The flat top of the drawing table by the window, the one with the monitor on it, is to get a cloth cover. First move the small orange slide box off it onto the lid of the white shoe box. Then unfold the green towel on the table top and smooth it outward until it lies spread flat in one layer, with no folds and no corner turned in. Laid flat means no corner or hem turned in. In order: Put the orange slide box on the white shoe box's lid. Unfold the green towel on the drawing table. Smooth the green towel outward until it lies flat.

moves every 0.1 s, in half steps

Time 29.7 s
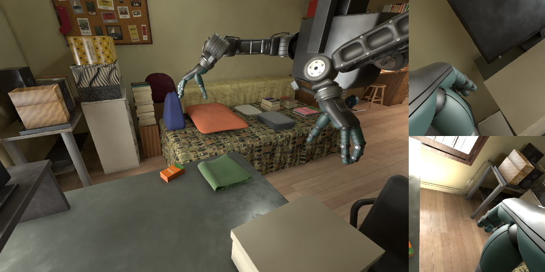C529 R489557446500600499403500526096t515488623i521606624m504606625r487607622e533513530 L587572357495600499465499594096t515512623i521394624m504394625r487393622e644475340

hold
R500496500 L500496500
R500482500e500482500 L500482500e500482500
R500464500e500464500 L500466500e500464500
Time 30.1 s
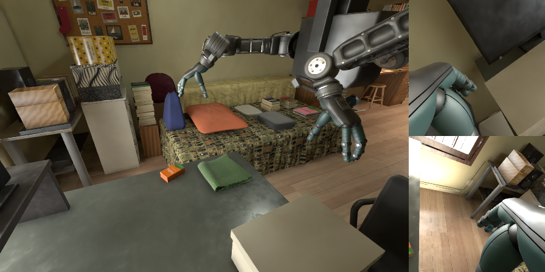C529 R489554446500600499403500526096t515488623i521606624m504606625r487607622e533512530 L588569357495600499465499594096t515512623i521394624m504394625r487393622e644474340

R498450500e500454500 L498452500e502454500
R500450500e500456500 L500448500e506456501
R500454500e500458500 L500454500e504458501
R500462500e500462500 L500462500e500462500
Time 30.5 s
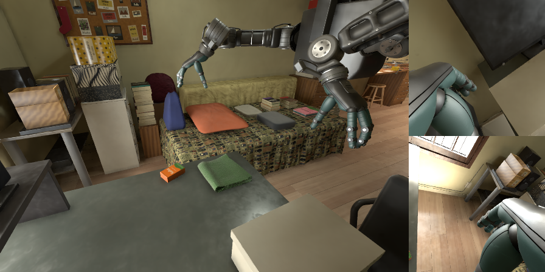C529 R489544446500600499403500526096t515488623i521606624m504606625r487607622e533502530 L587559357495600499466499594096t515512623i521394624m504394625r487393622e645464340

R500464500e500462500 L500464500e498462500
R500462500e500460500 L500462500e498460500
R500464500e500460500 L500464500e496460499
R500474500e500466500 L500474500e492466498
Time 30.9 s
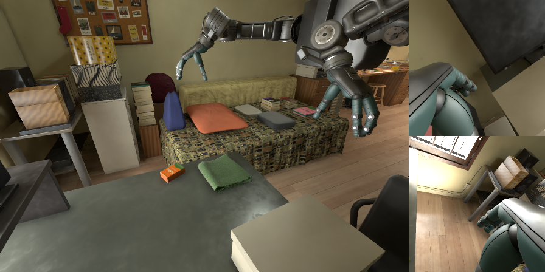C529 R489536446500600499403500526096t515488623i521606624m504606625r487607622e533494530 L587551357495600499465499594096t515512623i521394624m504394625r487393622e645456340

hold
hold
hold
hold
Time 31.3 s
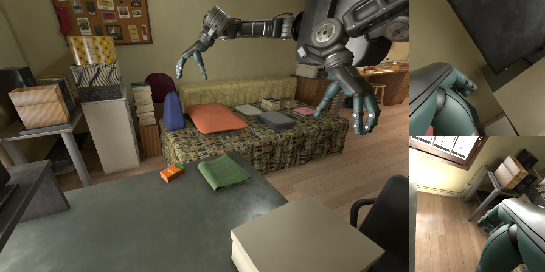C529 R489536446500600499403500526096t515488623i521606624m504606625r487607622e533492530 L588551357495600499465499594096t515512623i521394624m504394625r487393622e644454340

hold
hold
L500500500502498500500
L502504499506494501500
L505508495509490504500e516504496
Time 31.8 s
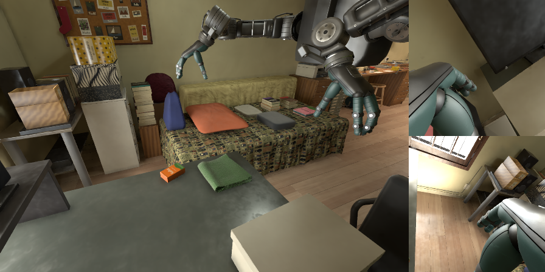C529 R489535446500600499403500526096t515488623i521606624m504606625r487607622e533492530 L588551357494600501464497593096t515512623i521394624m504394625r487393622e645454339

L508512494513486505500e522506493
L505516495519480507500e530512489
L507522496524476510500e538520487
L505524497530472514500e547524485
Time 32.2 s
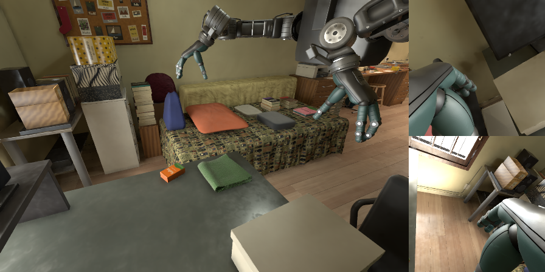C529 R489536446500600499403500526096t515488623i521606624m504606625r487607622e533492530 L589555357488598513452483586096t515512623i521394624m504394625r487393622e651457337

L504528499533466515500e549530484
L500530502537462517500e551536484
L495530505542458521500e557542485
L488530507546454524500e561552486
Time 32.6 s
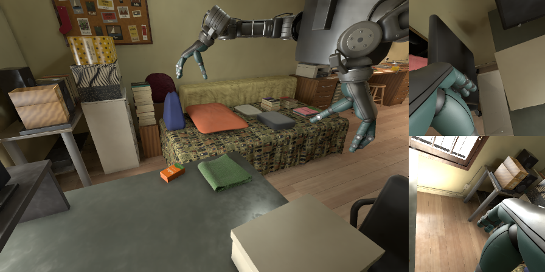C529 R489535446500600499403500526096t515488623i521606624m504606625r487607622e533492530 L588561358470589533435455562096t515512623i521394624m504394625r487393622e662464334

L479530509549452527500e561560488
L470528513552448530500e558566492
L460526513554444530500e555580493
L452526511556442531500e552586497
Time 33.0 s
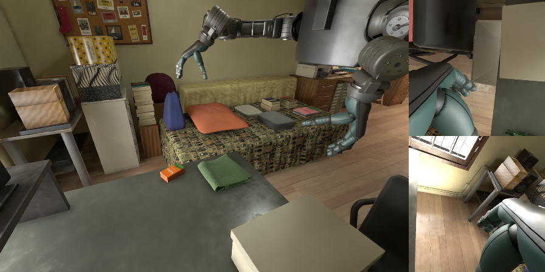C529 R489535446500600499403500526096t515488623i521606624m504606625r487607622e533492530 L580566361438565545433427512096t515512623i521394624m504394625r487393622e674479332

L445524507558440531500
L439522505558438531500e537600507
L433526504559436527500e526606513
L429530503560434525500e512608517
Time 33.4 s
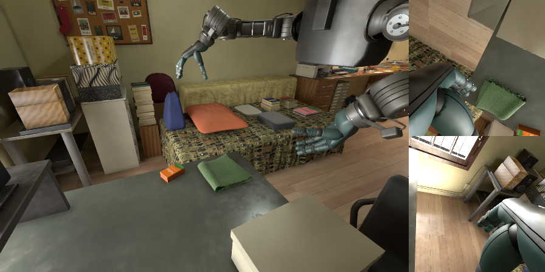C529 R489536446500600499403500526096t515488623i521606624m504606625r487607622e533492530 L567570362410531530458423452096t515512623i521394624m504394625r487393622e682500333

L424532506562436524500e501606521
L430544509562438516500e491606527
L430550516561440511500e480606532
L432558526559442504500e470602538
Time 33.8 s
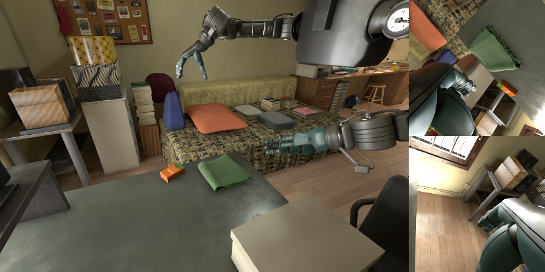C529 R489535446500600499403500526096t515488623i521606624m504606625r487607622e533492530 L551577363401513495498452412096t515512623i521394624m504394625r487393622e680523339

L433566539558446498500e459596541
L433570555555452493500e448592545
L434572572552458490500e440584549
L441570588549464485500
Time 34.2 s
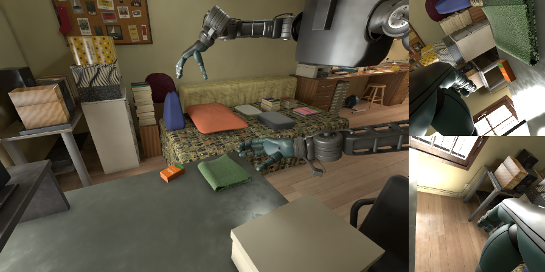C529 R489536446500600499403500526096t515488623i521606624m504606625r487607622e533492530 L536592373409526468531490405096t515512623i521394624m504394625r487393622e669543349

L446570602544470480500
L451564613541474477500
L457556623535480476500
L464548627531486475500
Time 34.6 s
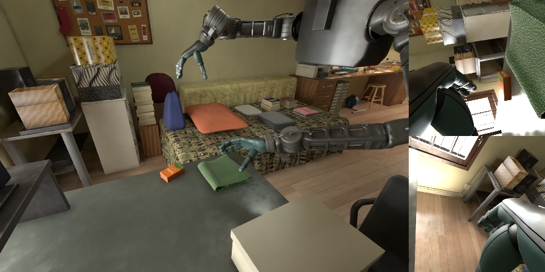C529 R489535446500600499403500526096t515488623i521606624m504606625r487607622e533492530 L526607397422550462549511413096t515512623i521394624m504394625r487393622e654555360

L473540625525490473500
L482532623521492474500
L487524616516496477500
L493520610514498479500
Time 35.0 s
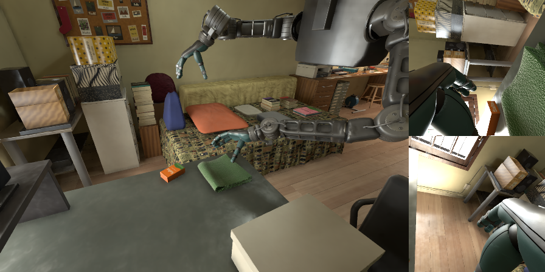C529 R489535446500600499403500526096t515488623i521606624m504606625r487607622e533492530 L522614423435569467556514418096t515512623i521394624m504394625r487393622e640560371

L499514597509498480500e448504536
L501510585507500481500e451498529
L503506569506502485500e460498527
L504504557505502489500e469498523
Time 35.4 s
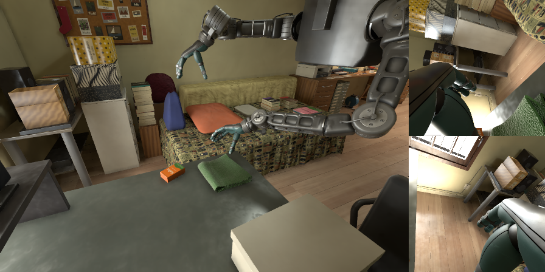C529 R489535446500600499403500526096t515488623i521606624m504606625r487607622e533492530 L523617442445578471558511419096t515512623i521394624m504394625r487393622e630560378

L505504545502502490500e477498519
L504504532e482498514
L502500517501500496500e490498508
hold
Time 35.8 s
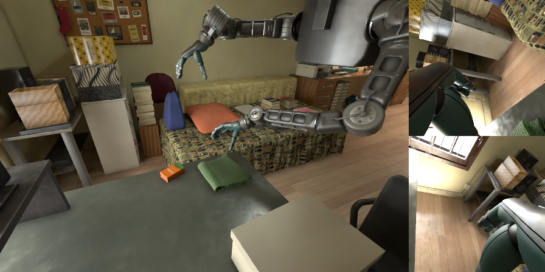C529 R489535446500600499403500526096t515488623i521606624m504606625r487607622e533492530 L524618449449581472558509419096t515512623i521394624m504394625r487393622e626560381

hold
L500500500
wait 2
B506500501
B518500503
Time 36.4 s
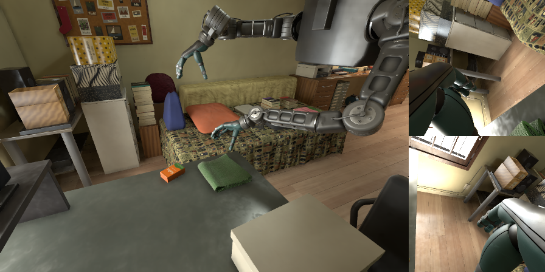C529 R489536446500600499403500526096t515488623i521606624m504606625r487607622e532492529 L524618449449582472558509419096t515512623i521394624m504394625r487393622e625560381

B531500505
B543500507
B552500509
B559499510
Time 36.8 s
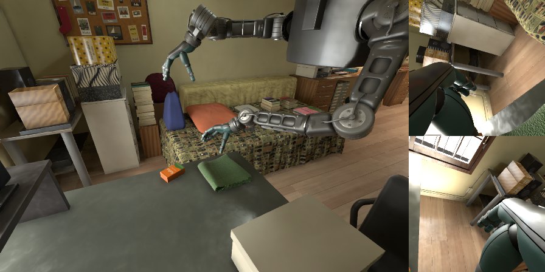C529 R474536437500600499403500524096t515488623i521606624m504606625r487607622e515492521 L509618441450582471560509420096t515512623i521394624m504394625r487393622e612560375

B564498511
B566498511
B564498511
B560498511
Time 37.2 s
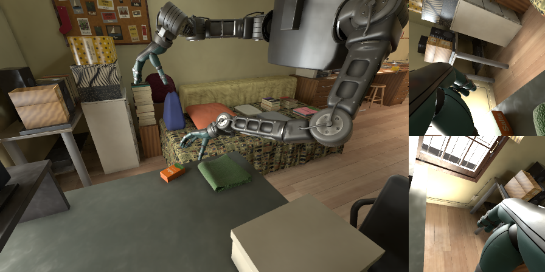C529 R449535422500600499402500521096t515488623i521606624m504606625r487607622e488492508 L483618427451581470562509422096t515512623i521394624m504394625r487393622e589560365

B554497510
B545497508
B535498506
B522499504
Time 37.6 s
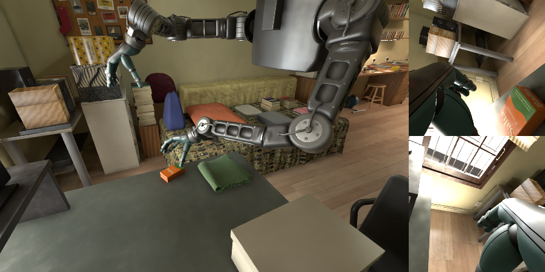C529 R431535411500600499402500519096t515488623i521606624m504606625r487607622e468492498 L465618416451582469564509424096t515512623i521394624m504394625r487393622e573560357

B510499502
hold
hold
hold
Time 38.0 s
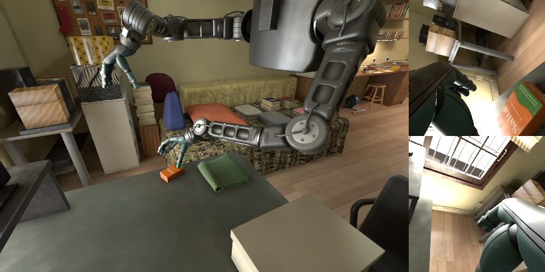C529 R429536410500600499402500518096t515488623i521606624m504606625r487607622e465492496 L464618415452582468564509424096t515512623i521394624m504394625r487393622e571560356

hold
hold
hold
hold
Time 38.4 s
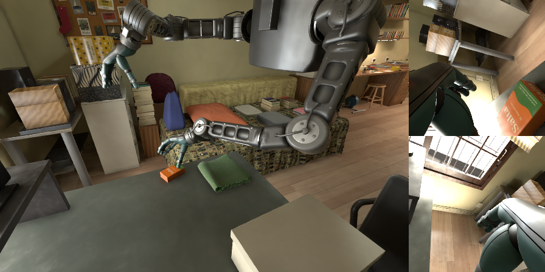C529 R429535410500600499402500518096t515488623i521606624m504606625r487607622e466492496 L464618415452582468564509424096t515512623i521394624m504394625r487393622e571560356

L501522504t500498500i500501500m500501500r500505500
L504544509t500493502i500504501m500502500r500506500
L505556512500498500500t500494501i500506501m500505500
L504554509t500492501i500508501m500505500r500505500
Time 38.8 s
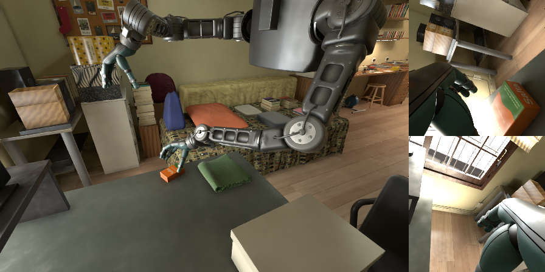C529 R429535410500600499402500518096t515488623i521606624m504606625r487607622e465492496 L464627417452582468565509425092t515506625i521400625m504397625r488399622e571562360

L500550506t500495500m500505500r500505500
L500544502t500496500i500505500m500505500r500505500
L500542500m500505500r500504500
L500538500m500505500
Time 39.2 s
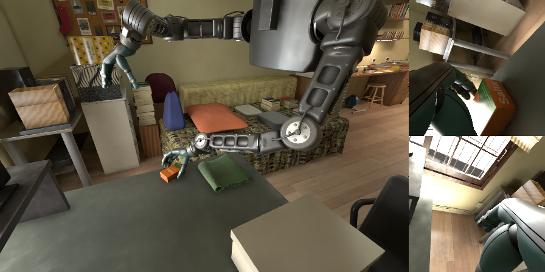C529 R429535410500600499402500518096t515488623i521606624m504606625r487607622e465492496 L464636418452582468565509425081t515501625i521406626m504403625r488405622e572564366

L502524500t500495500i500501500m500501500r500501500
Lt499500500i500499500
Lt501495501i500503500m500501500
Lt501494500i500505500m500506500r500506500
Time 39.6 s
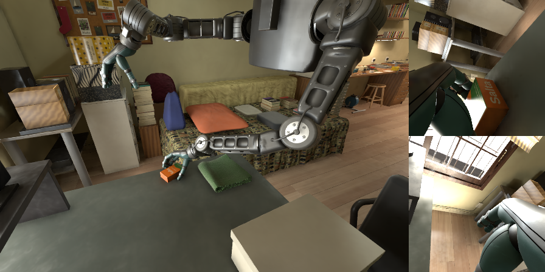C529 R429535410500600499402500518096t515488623i521606624m504606625r487607622e465492496 L464638418452582468565509425078t513500625i521408626m504405625r488406622e572565368

Lt502489500i500511500m500512500r500512500
Lt502490500i500511500m500512500r500512500
Lt502490500i500511500m500512500r500512500
Lt501490500i500504500m500507500r500505500
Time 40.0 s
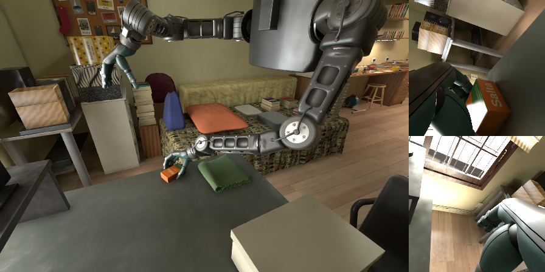C529 R429535410500600499402500518096t515488623i521606624m504606625r487607622e465492496 L464638418452582468565509425056t514490624i521420626m504419625r488420622e572565368

Lt501502500i500500499m500505500r500505500
Lt502498500i500502500m500501500r500501500
Lt502491499i500507499m500502499
L500502500t502482498i500510499m500503499r500502500
Lt502481498m500504499
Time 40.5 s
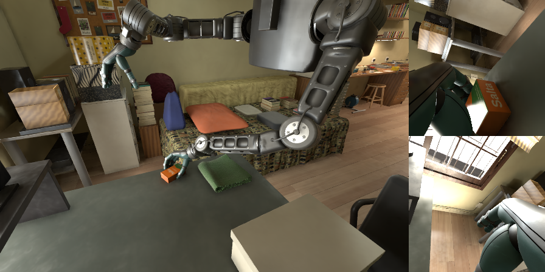C529 R429535409500600499402500518096t515488623i521606624m504606625r487607622e465492496 L464638418452582468565509425054t514490624i521421625m504421625r487421622e572565368

L500498502t502480498i500511499m500506499
L500484502
L500468500t502481498r500503499
L498458500t501481498
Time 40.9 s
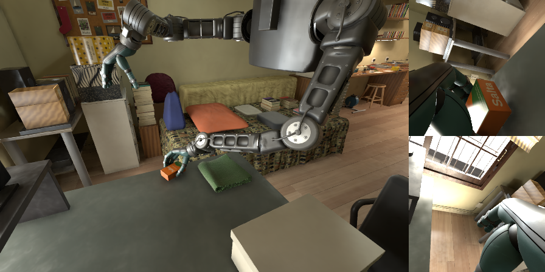C529 R429535410500600499402500518096t515488623i521606624m504606625r487607622e465492496 L464634418452582468565509425053t515490624i521422625m504421625r487422621e572564366

L500460500
L500474502
L500490500
hold
hold
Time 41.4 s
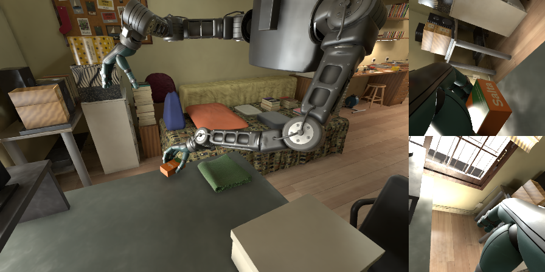C529 R429535410500600499402500518096t515488623i521606624m504606625r487607622e465492496 L464629418452582468565509425053t515490624i521422625m504421625r487422621e572564363

Lt499481498
Ri499500500m500493500r500499500
Ri497500500m500467494r500480501
Ri495500500m501445473r501448487
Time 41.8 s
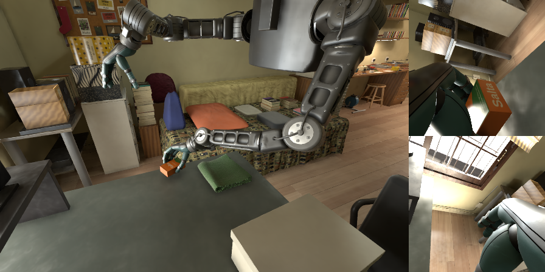C529 R429535410500600499402500518092t515488623i519606624m504584623r487594623e465492496 L464629418452582468565509425053t514490624i521422625m504421625r487421621e572564363

Ri495500500m502449457r502437457
Rm502472461r502458447
Rr502486461
Rm500497492r501499486
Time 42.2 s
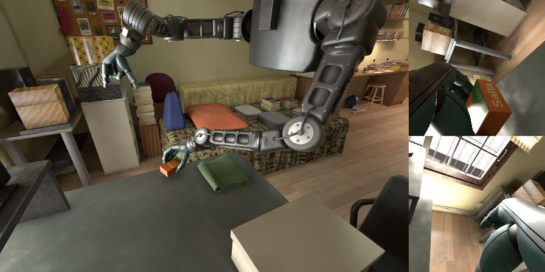C529 R429535410500600499402500518072t515488623i515605624m506544579r490540570e465492496 L464629418452582468565509425053t514490624i521422625m504421625r487421621e572564363

Rm500500494r500500495
hold
hold
hold
hold
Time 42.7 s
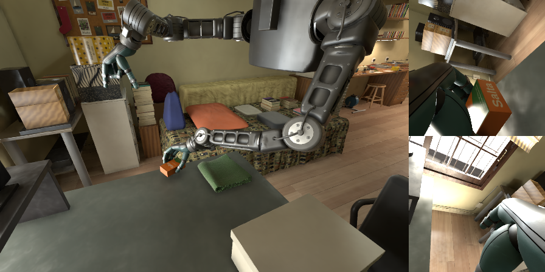C529 R429535410500600499402500518072t515488623i515605624m506544574r490540567e465492496 L464629418452582468565509425053t514490624i521422625m504421625r487421621e572564363

R521518507503484503500t500505502i500490502 L526484469500488500500
R540536514505470505500t500512502i500483502 L552468441500478500500e565508463
R553548517507464506500t500511501i500484501 L570464427498474500500e577504455
R549546517507464506500t500512500i500489500 L566460428498474500500e576500461
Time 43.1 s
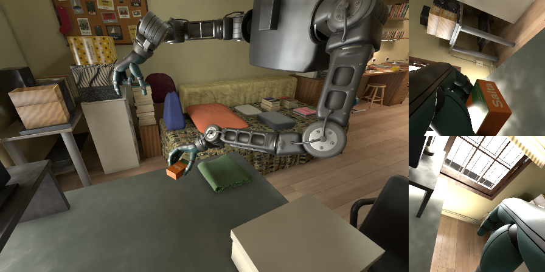C529 R437543412496600503400496498052t515499625i515588626m506544574r490540567e465494503 L475623405457582461576508435053t514490624i521422625m504421625r487421621e583565357

R547544518506464508500t500509500i500489500 L561458429500472500500e574498467
R549544518504462507500t500511500i500495500 L563462429500472500500e572494468
R549546518507462506500t500511500i500496500 L565464430500472502500e569490470
R547544518507464506500t500499500 L563462429498472501500
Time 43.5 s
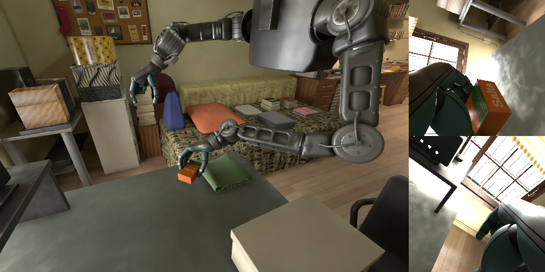C529 R447552416489599505405491470036t515512625i515581626m506544574r490540567e466497512 L489615390466582453587509452053t514490624i521422625m504421625r487421621e598563350

R547544518507464506500t500506500i501488499m500500499r500501498 L564460427498474500500
R549546518507464506500t500502500i500497500m501500500r500500499 L564460427500474500500
R549546518507464506500t500503500 L563462429500472500500
R549544518507464506500i499502500m500500501e508510533 L563462429498472500500
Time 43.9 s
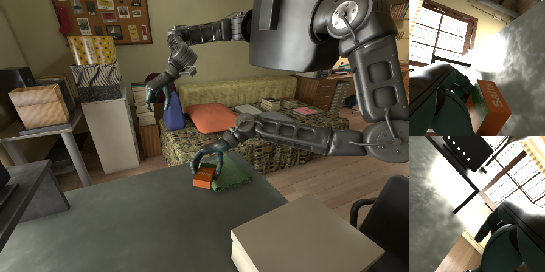C529 R457562420483598506417489446032t515513625i515577626m507544574r490540566e468500519 L503607374476582448595509470053t514490624i521422625m504421625r487421621e612559344

R549544518507464506500t500502500i500501500e507504531 L561462429498472500500
R549544517504464507500 L562462427498474500500
R549544517504464507500i500501500 L564466427500474500500
R552546515507462506500 L564472425500472500500e548450467
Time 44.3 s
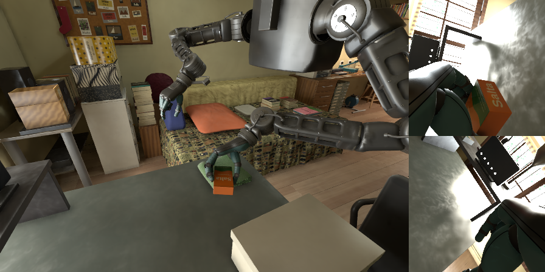C529 R467571424476597505435488425030t515515625i515577625m506544575r490540566e470503525 L516599358486582444599509489053t514490624i521422625m504421625r487421621e624550337

R553546511507462506500 L564482425500470500500e543450468
R556546506507464506500 L565490423498470500500
R559548504507464506500 L566498424498470500500
R562548501506464508500 L567504422500468500500
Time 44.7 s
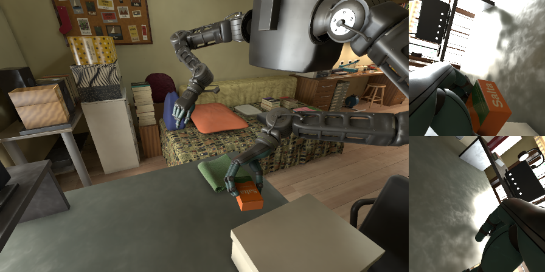C529 R479581425470595503458489410030t515515625i515578625m506544575r490540566e471506526 L531598342499582442599509511053t514490624i521422625m504421625r487421621e633539330

R563548497508466508500e496518483 L565508421500468500500t499481498i499511498r501502500
R565548494510466509500e494518467 L565508421498468500500
R566548490512466511500e494526457 L563510423498468500500
R569550488511466513500e495530447 L559514430500470498500
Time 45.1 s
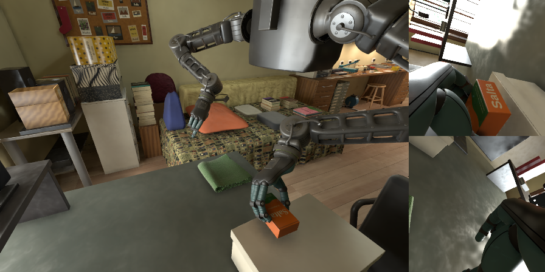C529 R493591423462593501483494402030t515515625i515578625m506544575r490540566e471511520 L545600325513582444594509534053t513490624i521422625m504421625r488421621e638528326

R572550485511468515500 L544520449500482498500
R572550483513468514500 L527526468
R575550480513468514500 L519532482
R576550476513468514500e509536416 L514532487t501486499i500508499m500504500r500502500
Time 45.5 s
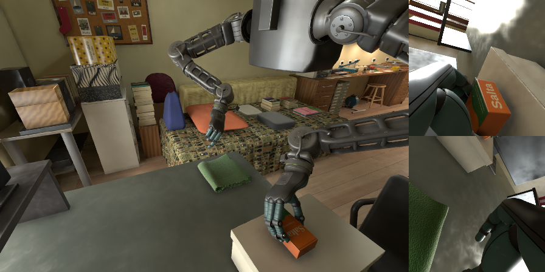C529 R508602419453588499506503400030t515515625i515578625m506544575r490540566e471520506 L551606319516581444592508539053t513490624i521422625m504421625r488421621e640523324

R581550473513466514500 L506520491t500495500i500503500m500501500r500501500
R580550470513466514500 L503504497t500501500i500499500m500499500r500499500
R582552471513468514500 L500482502t500503500i500497500m500497500r500496500
R580552470511468513500 L500462502t500501500i500499500m500499500r500498500
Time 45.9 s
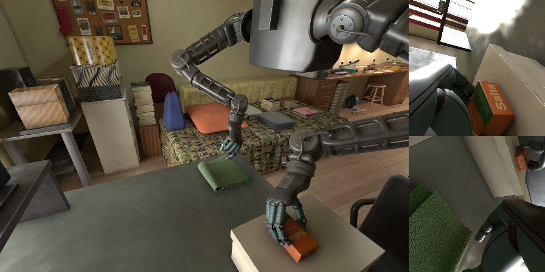C529 R525613413444583495529514405030t515515625i515578625m506544575r490540566e475528487 L551605318516581444592509539058t513493624i521420625m504419625r488419621e640522324

R582550469511468513500e548556442 L500452500t500502500i500498500m500497500r500497500
R582550471513466514500e559574469 L495454503500502500500t500506500i500492500m500492500r500492500
R583552473513466514500e567582488 L477462511498514500500t501508500i500487500m500487500r500487500
R574548475511470513500e567576494 L454470517496526499500t502502500i500493500m500494500r500494500
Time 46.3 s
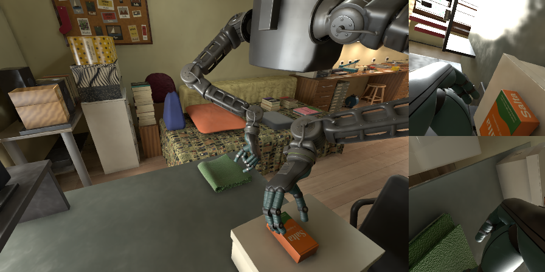C529 R542623406438578488549527417030t515515625i515578625m506544575r490540566e487543479 L548596319512581442594509532074t513499624i521410625m504409626r488409622e638515320

R546530483506482508500e544546497 L444472519494532499500t502501500i500496500m500497500r500497500
R516510494e516516502 L441472520494534499500i499500500r500502500
R498500500500498500500 L439472522496534499500t501495500i500503500m500502500
L439474520496534499500t500496500m500503500r500503500
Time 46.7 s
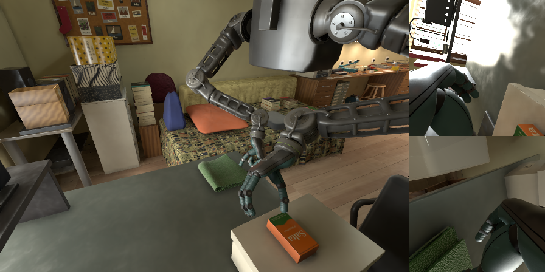C529 R545626405437576486553530420030t515515625i515578625m506544575r490540566e493549478 L535590324499578438599508508070t515496624i521411625m504410626r488410622e636516319

L441474520494534499500t500495500m500502499
L444472519494534499500t500497500i500503500m500504500r500504500
L443474521496534499500t500495500i500503500m500501500
L442474518496534501500t500497500i500504500m500504500r500504500
